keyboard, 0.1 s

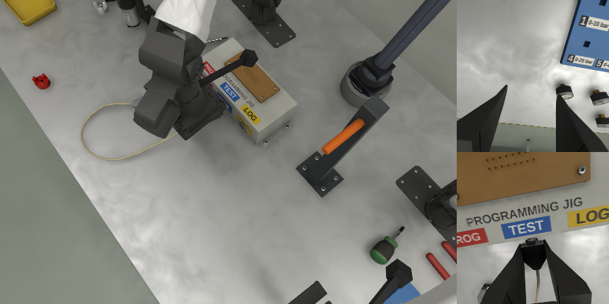R -12 643 348, 12 99 6, 64 -3 -77, 32. L 166 573 -45, 0 100 0, 57 1 -82, 75. Camera 1487, 2 93 36, 100 -3 0

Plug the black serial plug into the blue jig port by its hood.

R> d2 w2 x10
